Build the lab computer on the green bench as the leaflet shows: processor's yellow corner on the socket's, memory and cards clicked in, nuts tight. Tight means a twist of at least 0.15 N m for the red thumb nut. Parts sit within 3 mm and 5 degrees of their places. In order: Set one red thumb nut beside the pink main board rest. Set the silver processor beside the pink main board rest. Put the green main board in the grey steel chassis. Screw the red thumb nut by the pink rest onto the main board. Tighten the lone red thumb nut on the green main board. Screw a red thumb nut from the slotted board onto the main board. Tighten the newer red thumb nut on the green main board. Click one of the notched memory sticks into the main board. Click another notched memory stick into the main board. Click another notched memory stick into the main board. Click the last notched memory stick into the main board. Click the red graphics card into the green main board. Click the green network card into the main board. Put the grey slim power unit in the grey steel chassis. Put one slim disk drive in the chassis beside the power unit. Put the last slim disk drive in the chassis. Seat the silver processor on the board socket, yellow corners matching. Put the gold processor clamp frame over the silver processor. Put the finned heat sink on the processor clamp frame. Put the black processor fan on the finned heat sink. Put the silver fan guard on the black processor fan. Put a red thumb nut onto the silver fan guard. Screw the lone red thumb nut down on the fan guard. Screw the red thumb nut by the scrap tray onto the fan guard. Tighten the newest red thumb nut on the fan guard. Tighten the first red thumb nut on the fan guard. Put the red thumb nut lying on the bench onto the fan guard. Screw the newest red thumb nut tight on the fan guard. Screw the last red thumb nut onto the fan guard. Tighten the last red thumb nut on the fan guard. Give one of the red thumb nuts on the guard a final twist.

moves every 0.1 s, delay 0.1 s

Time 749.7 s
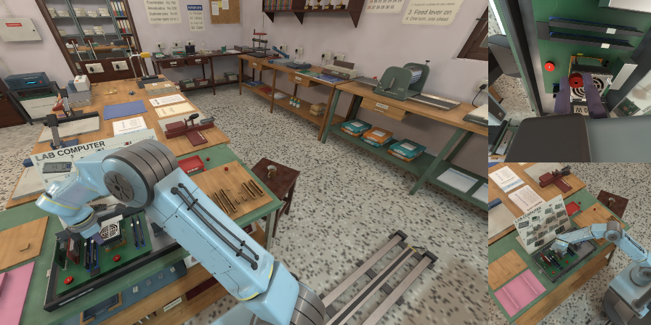C538 R387649331499600499431500572018e457561313

R497500499500522500500
R498500500500518500500
R498500500500517500500
R498500500500517500500
R497501500500526500500
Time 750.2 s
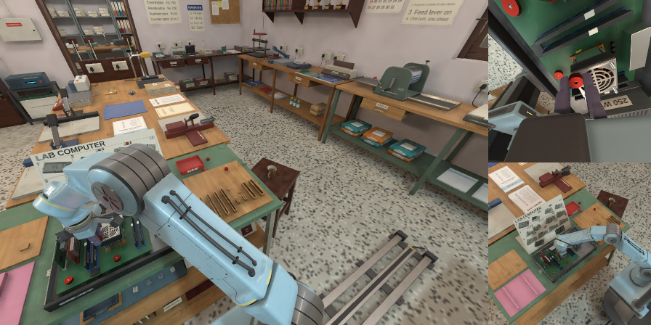C538 R386649330499600499471500596018e455560309

R496500500500540500500
R495500501500550500500
R495500502500553500500
R495500503500554500500
R496500504500553500500
